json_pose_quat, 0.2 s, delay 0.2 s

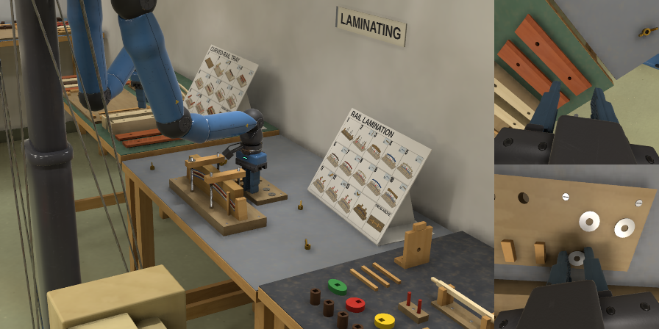R 488 -83 29, 0 0 -100, 26 -97 0, 22. L 337 431 197, 8 6 -99, -78 -62 -10, 44. Base. Camera -539 -1961 935, 44 82 -36, 88 -47 1
{"right": {"position": [0.488, -0.083, 0.029], "rotation": [0.000, 0.991, 0.132, -0.001], "gripper": 0.022}, "left": {"position": [0.337, 0.431, 0.197], "rotation": [0.045, -0.899, 0.436, -0.022], "gripper": 0.044}, "base": [0.000, 0.000, 0.000]}

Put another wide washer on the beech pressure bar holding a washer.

{"right": {"position": [0.473, -0.075, 0.084], "gripper": 0.019}}
